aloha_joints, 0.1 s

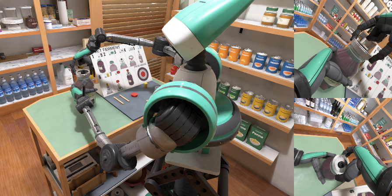R joints 96 45 -80 85 -104 67 -157, 621 -169 217, 0 0 -100, 94 33 0, 67, tips 14 3 124, 24 85 125, 6 85 125, -10 42 56, -22 42 51. L joints 41 1 -41 72 51 -20 56, 611 -173 123, 8 -98 -19, -100 -8 -1, 96, tips 14 8 124, 20 -116 117, 4 -111 123, -13 -112 119, -28 -107 100. Torso joints 279. Base. Camera -12 646 652, 27 -82 -51, -94 -34 6
[0.719, 0.014, -0.708, 1.252, 0.890, -0.347, 0.970, 1.00, 0.014, 0.008, 0.124, 0.020, -0.116, 0.117, 0.004, -0.111, 0.123, -0.013, -0.112, 0.119, -0.028, -0.107, 0.100, 1.682, 0.778, -1.393, 1.488, -1.809, 1.166, -2.738, 0.70, 0.014, 0.003, 0.124, 0.024, 0.085, 0.125, 0.006, 0.085, 0.125, -0.010, 0.042, 0.056, -0.022, 0.042, 0.051, 0.279, 0.000, 0.000, 0.000]

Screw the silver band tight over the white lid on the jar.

[0.719, 0.012, -0.709, 1.252, 0.892, -0.350, 0.971, 0.95, 0.014, 0.003, 0.124, 0.021, -0.115, 0.118, 0.004, -0.105, 0.125, -0.012, -0.107, 0.120, -0.027, -0.107, 0.100, 1.725, 0.728, -1.457, 1.541, -2.025, 1.320, -2.225, 0.55, 0.016, 0.027, 0.124, 0.023, 0.073, 0.124, 0.006, 0.073, 0.123, -0.011, 0.042, 0.056, -0.021, 0.041, 0.051, 0.279, 0.000, 0.000, 0.000]
